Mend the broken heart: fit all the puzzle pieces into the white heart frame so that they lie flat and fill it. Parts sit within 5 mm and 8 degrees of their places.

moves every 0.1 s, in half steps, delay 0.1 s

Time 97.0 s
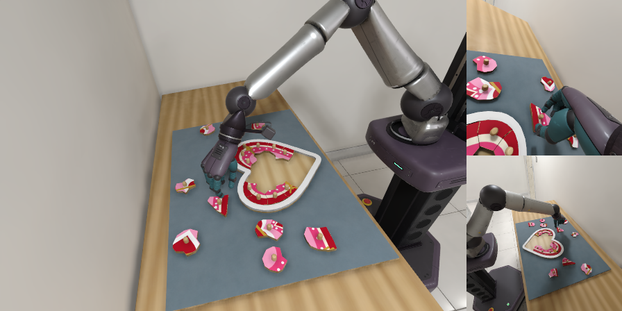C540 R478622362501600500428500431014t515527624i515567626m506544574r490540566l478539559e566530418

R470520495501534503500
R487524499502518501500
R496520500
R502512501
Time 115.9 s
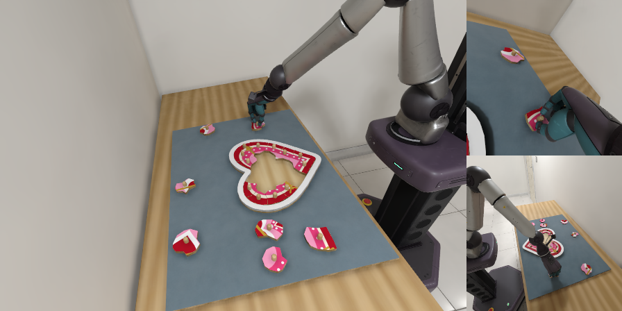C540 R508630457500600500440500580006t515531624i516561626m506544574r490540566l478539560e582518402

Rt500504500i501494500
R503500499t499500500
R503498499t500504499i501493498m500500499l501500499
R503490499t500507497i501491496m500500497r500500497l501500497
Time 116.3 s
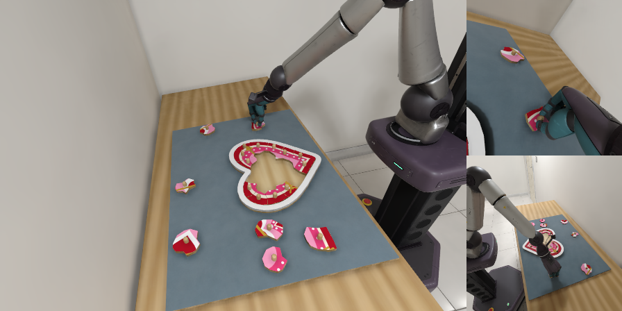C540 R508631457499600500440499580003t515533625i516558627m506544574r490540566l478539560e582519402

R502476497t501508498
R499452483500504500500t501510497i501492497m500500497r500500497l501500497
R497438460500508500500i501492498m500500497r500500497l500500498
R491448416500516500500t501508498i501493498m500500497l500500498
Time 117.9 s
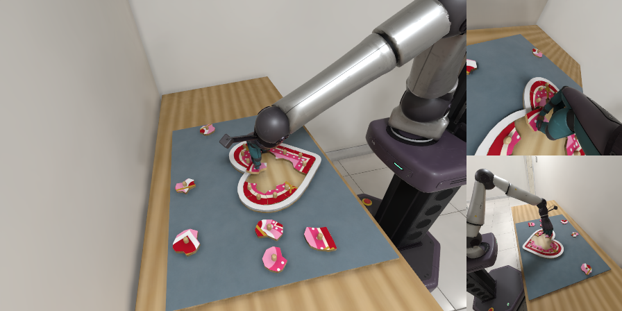C540 R502622386500600502480498598001t515534624i516557626m507544565r490542558l478541552e587525369

R499522490t501506499i501493498l501500500
R500514500t501505499i501494498m500500501r500500501l501499501
Rt501506499m500500502r500500502l501499502
Rl500499502
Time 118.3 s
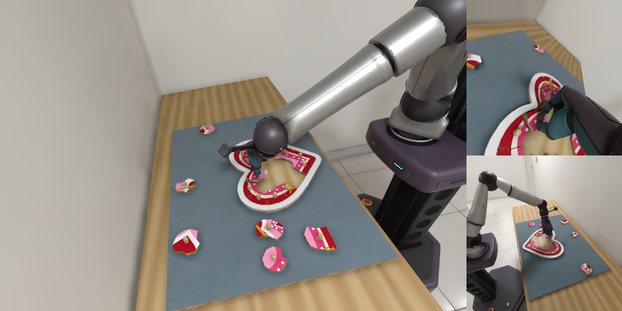C540 R502626383500600501482499598002t515533625i516556626m507544566r490542559l479541553e585528366

Rt501507498m500500502
hold
hold
hold
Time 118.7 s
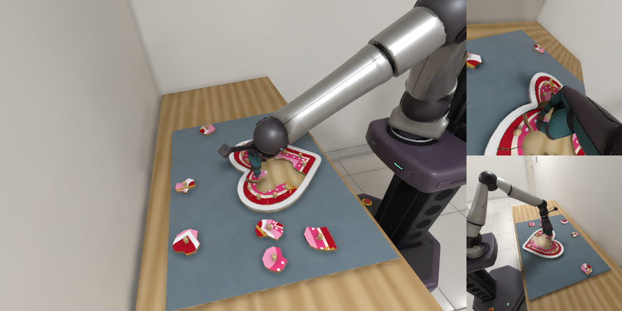C540 R502626383500600501482499598002t515534625i516557626m507544568r490542560l478540554e585528366

hold
hold
R502498504
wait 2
R500500504498498499500
R497502505497496498500
R498506503495496497500
R499508502
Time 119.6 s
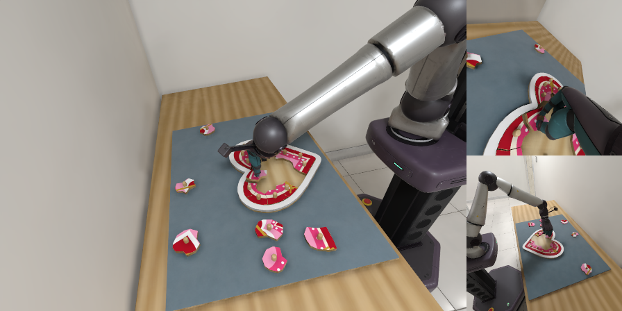C540 R502626383501600501481499598002t515534625i516557626m507544568r490542560l478540554e584528367

R501512503
R501512503
R499510502
R494504501
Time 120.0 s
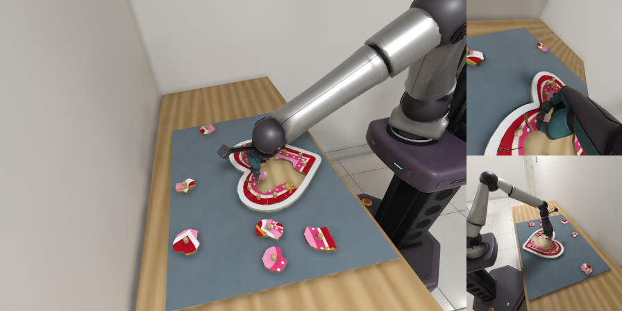C540 R502628383502600499480501598002t515534625i516557626m507544568r490542560l478540554e583529367

R494502501
R498502503
hold
hold
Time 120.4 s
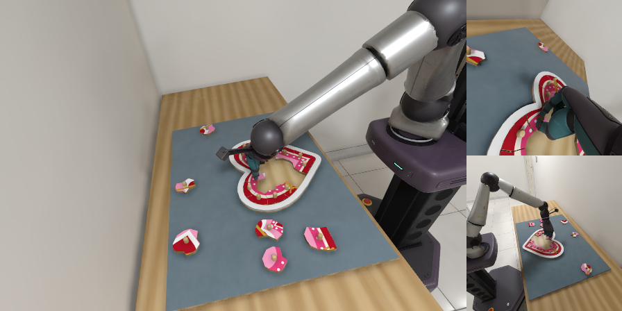C540 R501629383502600499480501598002t515534625i516557626m507544568r490542560l478540554e582529367

R502500501
hold
hold
R501498503t501503499i501497499
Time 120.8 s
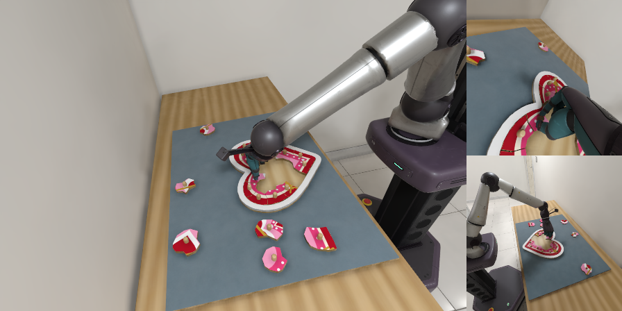C540 R501629383502600499480501598002t515534625i516557626m507544568r490542560l478540554e582530367

R501496503t500499500i500499500
R501494503t500498500i500502500
R501492503t500496500i499504500
R502484501t500491500i499512499m500500502r500499502l500500501
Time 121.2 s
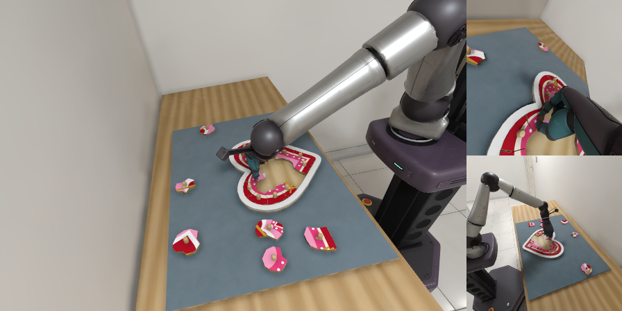C540 R501629383502600499480501598004t515532625i516558626m507544568r490542560l478540554e582529367

R503476499t500493500i499510500r500498503l500500502
R504466483t500497500i500506500m500500502r500498503
R507464462t500501500i500501500m500500502r500499503l500500502
R513470420502498501500m500500502
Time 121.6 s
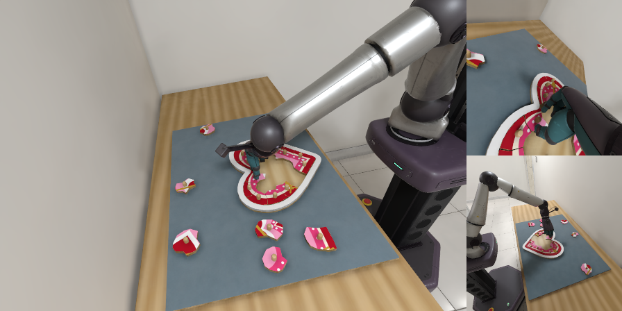C540 R501625383502600499480501598016t515525625i515568626m507544570r490540562l478540556e584528367

R517482383m500500502r500500502l500500502
R520492356501496503500m499500502r500500502
R521496352
R520500364m500500502l501499502
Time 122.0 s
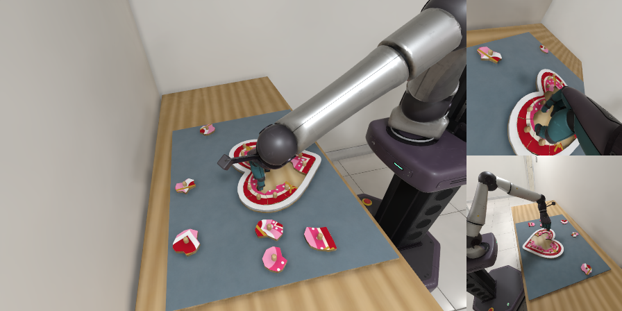C540 R503621365501600500479500598015t515526625i515568626m506544572r490540565l478540558e587530362

R518504381500498500500
R514514411l501499501
R510524440
R505526470499500502500
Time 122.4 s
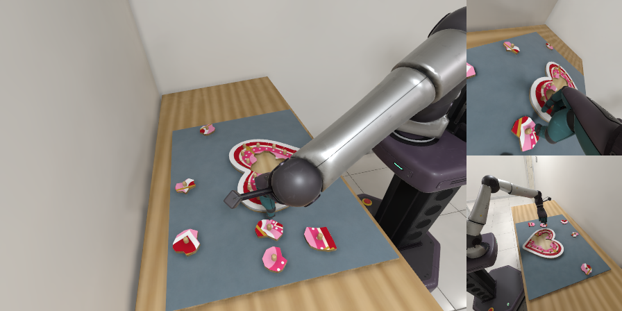C540 R506622343500600500478500598015t515526625i515568626m507544574r490540566l479539560e588536354

R504520490m500499500
R502510501
hold
R501500503
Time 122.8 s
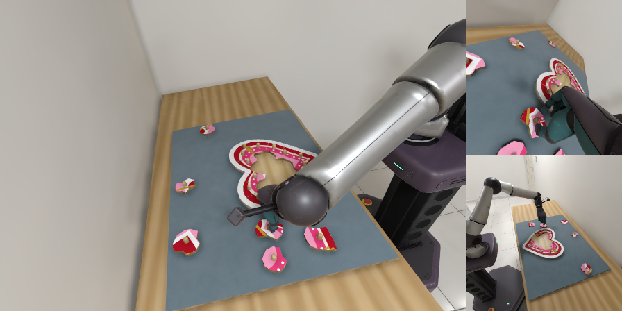C540 R507626339500600500478500598014t515526625i515568626m507543574r490540566l479539560e587539351

hold
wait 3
R502514501t500506500i500494500
R503526499
R503528499t500506500i500494500
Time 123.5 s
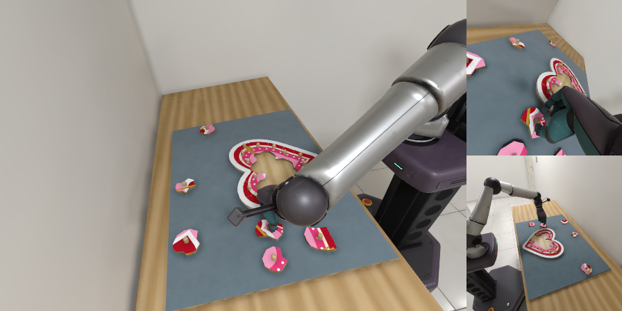C540 R507627339500600500478500598013t515527625i515566626m507543574r490540566l479539560e587539351

R502516501t500506500i501493500
Rt500505500i501494500
Rt500506500i501493500
Rt500504498i500495498
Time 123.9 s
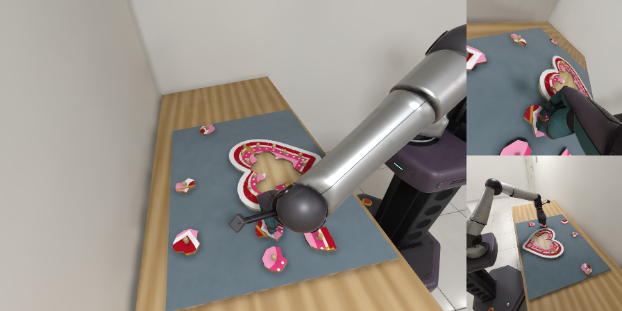C540 R507631338500600500478500598002t515534625i516559626m507543574r490540566l479539560e586540350

R502498501t500508497i501492497m500500498r500501498l500500498
R502488501m500500497r500500497
R501474503500498500500t501510497i502491497m500500497r500500497l501500497
R492452505500490500500m500500497r500500497
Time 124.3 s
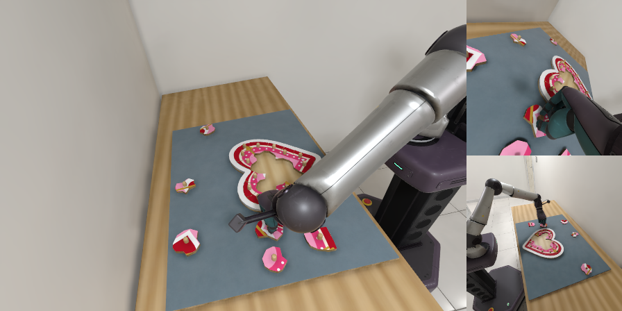C540 R507630338500600500478500598001t515535625i516558626m507543572r490540564l479539558e586540350

R480440509500476500500m500500497r500500497l501501497
R460448518500454500500
R445468527500432500500i501491497m500500497r500500497l500500498e503460544
R438486534500418500500t501509498m500500497l500500498
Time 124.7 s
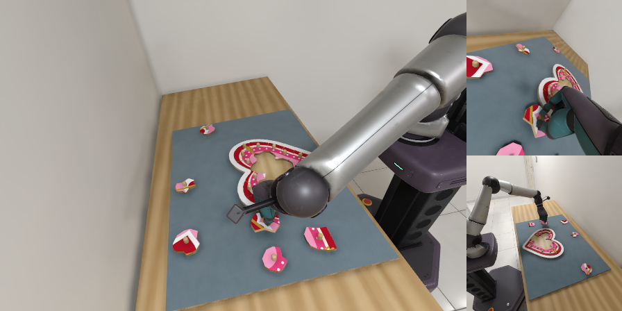C540 R504622339500600500466500594001t515535624i517558626m507543569r490540561l479540555e588536353

R441494536500412500500
R449498539499412502500m500501498r500501499l500501499
R455498540499412502500
R465498544499412502500
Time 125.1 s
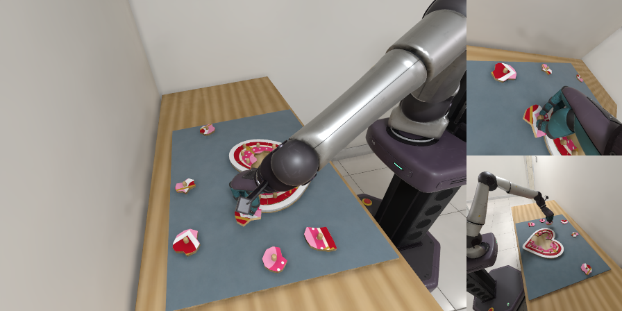C540 R493620345500600500424500565001t515535625i516558626m507544566r490540559l479540553e588529363

R471498546497410501500m500500499r499501499l500501499
R481500549497412501500
R485500550497414501500
R494498551497418501500
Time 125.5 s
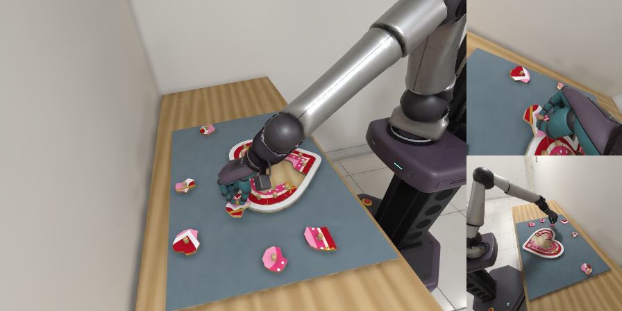C540 R487621352501600500401501517001t515535625i516558626m507544565r490541558l478541552e585522378

R498496551499420502500e469492639
R504496553497422501500e470502644
R511496554497422501500e472514648
R517498558497418501500e473528658
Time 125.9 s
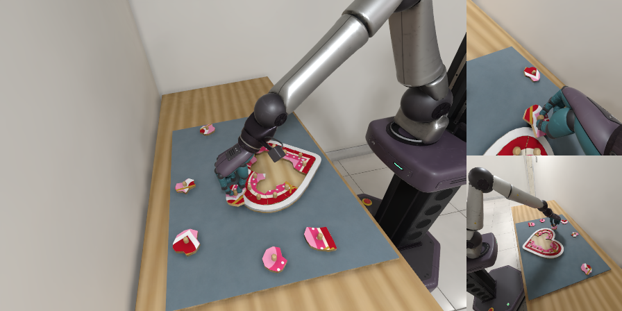C540 R486621361501600501405501469001t515535625i516558626m507544564r490541558l478541552e579520401

R524496563496416502500
R534496566494412501500t502509497r500501500
R541494569496412500500
R548494573496410500500
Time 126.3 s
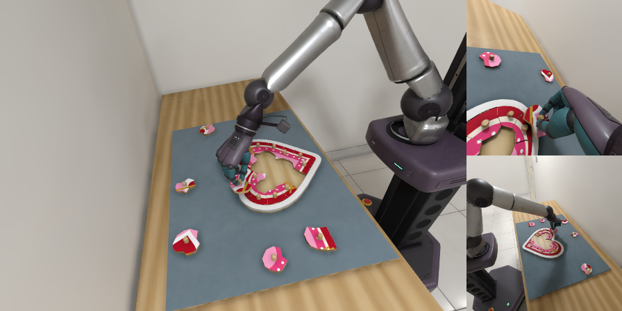C540 R491621373500600500437500422001t515535625i516558626m507544564r490542558l478541552e575528435

R556494576497410501500
R562498575497414501500
R564500571498422499500
R558508558497436498500
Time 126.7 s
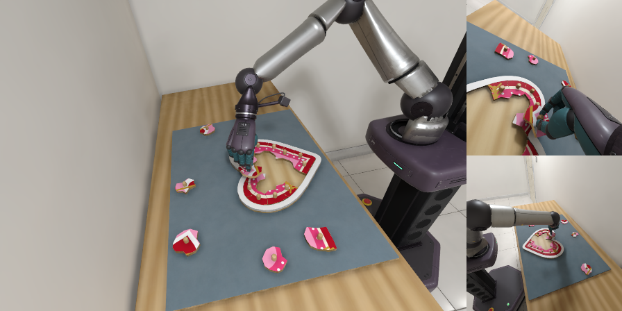C540 R499620384499600500479499402001t516535625i516558626m507544564r490542558l478541552e575536448

R544518542499452497500
R529526525499470497500
R516526512
R507520504
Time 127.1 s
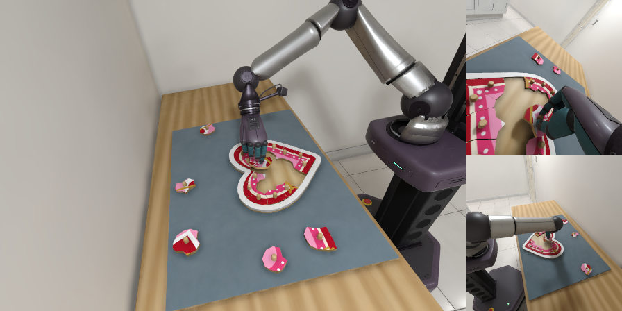C540 R506623393500600499511499401001t516535625i516558626m507544564r490542558l478541552e575541455

hold
hold
hold
hold
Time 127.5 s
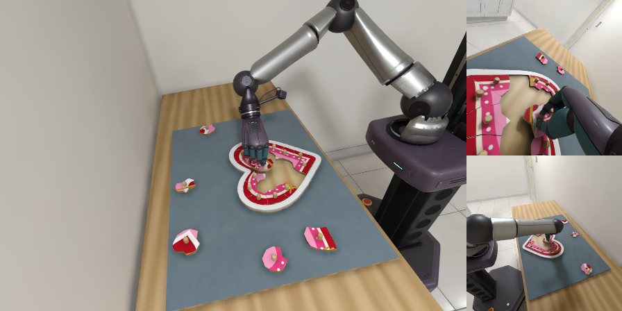C540 R507626393500600499513499401001t516535625i516558626m507544564r490542558l478541552e574543456

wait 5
R503498499
hold
hold
R504502498500504500500
R504506498500506500500
R504508498
R503510499
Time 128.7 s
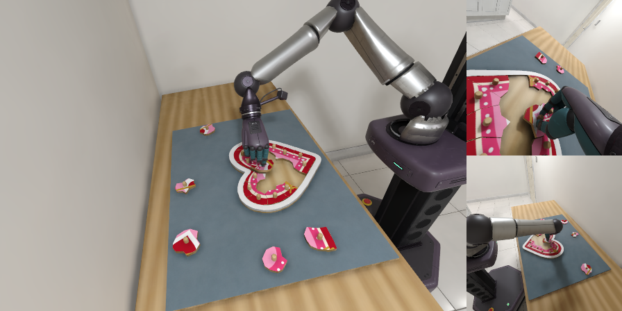C540 R507626393501600499511499401001t516535625i516558626m507544564r490542558l478541552e574542456

R501512498
R500512500
R497508498499502502500
R494504498
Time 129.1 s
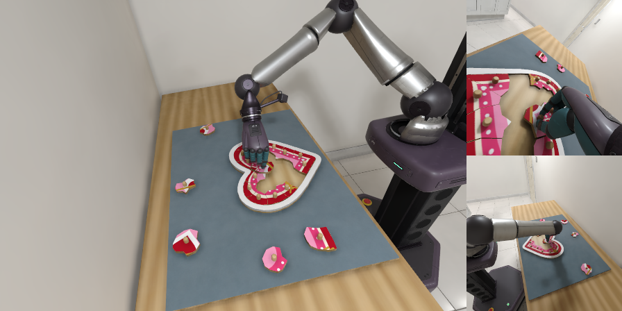C540 R507628393501600499510499401001t516535625i516558626m507544564r490542558l478541552e574543456

R495504497
hold
R501502498
hold
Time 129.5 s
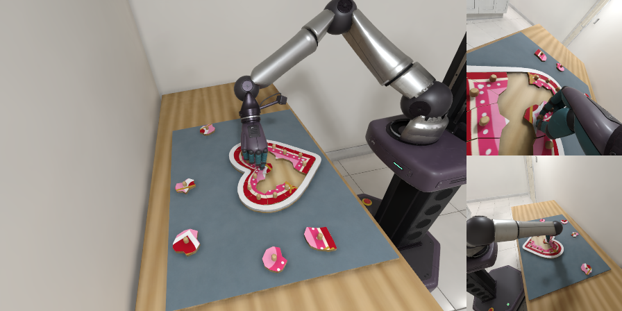C540 R506629393500600498509498400001t516535625i516557626m507544564r490542558l478541552e573544456

hold
Rt501505499i500496499
R502496501t500499500i500499500
R502494501t500498500i500502500
R502492501t500496500i500504500
R503486499t500491499i499510499m500500502r500500502l500500502
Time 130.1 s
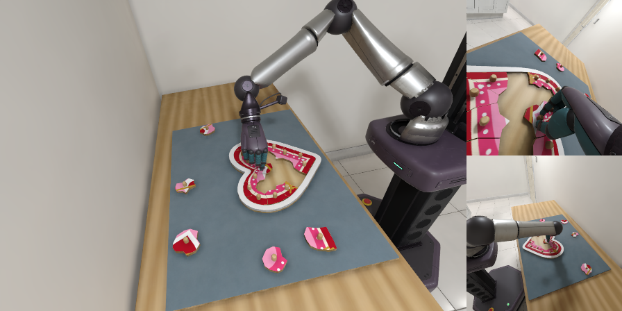C540 R506629393500600498509498400004t516533625i516558626m507544564r490542558l478541552e573544456

R502476497t500493499r500500503l500499504
R508466484t499496500i499505500m500499507r500499504
R518460464r500500504l500500503
R537468426m499501504r500500502l501498503
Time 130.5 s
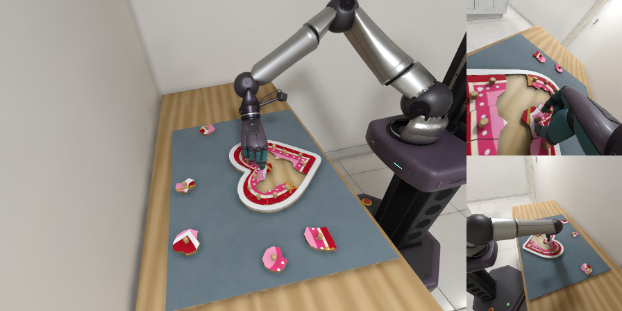C540 R506626392500600498509498400015t515526624i515568625m507544567r490542561l478540555e574542455

R550480395503500499500m499500502r500500502l501499503
R560490372m500500502r500500502
R562496364m500500502
R564498365m500500502r500499501l500500501
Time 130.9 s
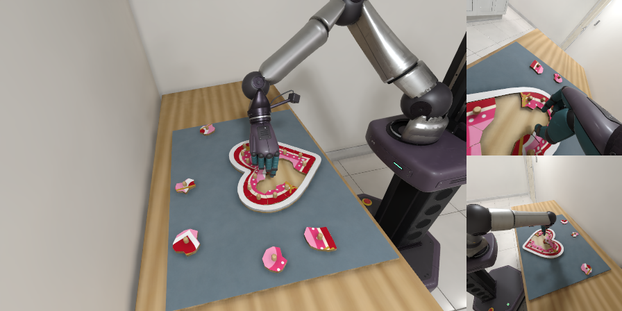C540 R514621376500600499509499400015t515526625i515568626m506543572r490541564l479539559e575536449

R564500365r500499501
R564498365
R563498367500502500500
R558500378r500500501
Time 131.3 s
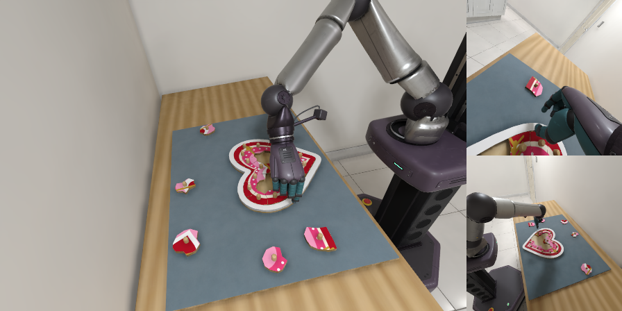C540 R525621352500600500509500400015t515526625i515568626m506543574r490541565l478539560e573531438

R551504393
R539514420
R526522448
R513524475
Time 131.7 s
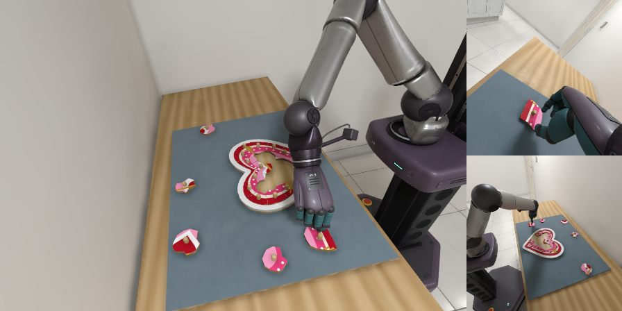C540 R534622333500600500508500400015t515526625i515568626m506543574r490541566l478539560e570529425

R507520493
R503512499
hold
hold
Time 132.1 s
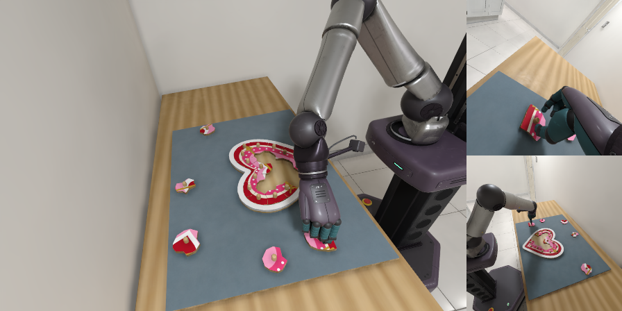C540 R536626329500600500508500400015t515526625i515568626m506543574r490541566l478539560e568530423

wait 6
R502498504
hold
hold
R501498503
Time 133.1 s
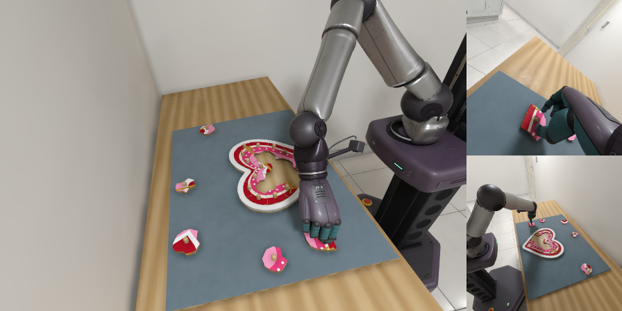C540 R536626330500600500508500400015t515526625i515568626m506543574r490541566l478539560e568530423

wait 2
R501514503t500506500i500493500
R501528503
R501528503t500506500i500492500
R500516500t500505500i501492500
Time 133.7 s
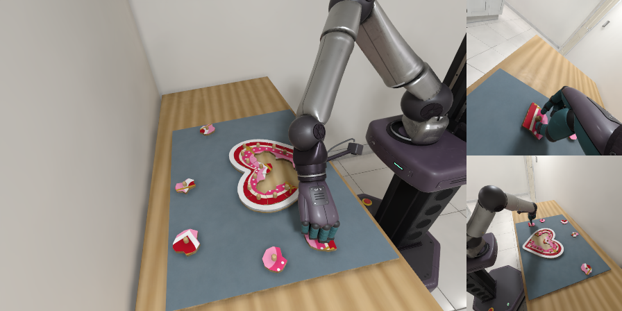C540 R536629330500600500508500400007t515531625i515562626m506543574r490541566l478539560e567531423

Rt500505500i501493500
R502500501t500505500i501492499
Rt500504499i501494498
Rt501508497i502490496m500500497r500500497l501500498
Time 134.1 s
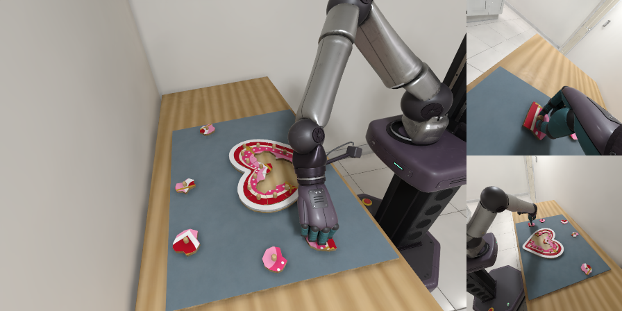C540 R536631330500600500508500400002t515533625i516557627m506543574r490541566l478539560e566532423

R502488501
R502474504i501492497m500500497r500500497l501500497
R499452516502506501500m500500497r500500497
R498440537503516499500m500500497r500500497l500500498
